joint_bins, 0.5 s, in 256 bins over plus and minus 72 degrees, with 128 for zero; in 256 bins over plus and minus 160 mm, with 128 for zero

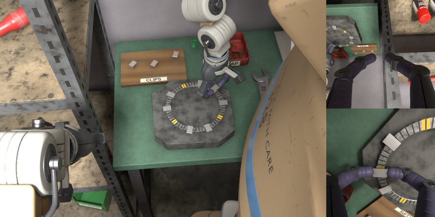R joints 64 63 -105 127 -68 -32 96, 192 -360 46, -4 -4 -100, 59 81 -6, 18, tips 0 -18 130, 0 16 130. L joints 92 14 -83 93 -63 -1 5, 420 -33 290, 15 -54 -83, 97 26 0, 14, tips 0 15 146, 0 -15 147. Torso joints 643. Base. Camera 168 264 896, 15 -53 -83, -98 -19 -6

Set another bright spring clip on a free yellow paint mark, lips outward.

131 126 122 127 130 127 129 6 128 128 128 128 128 128 128 128 128 128 128 128 129 29 128 128 128 128 128 128 128 128 128 128
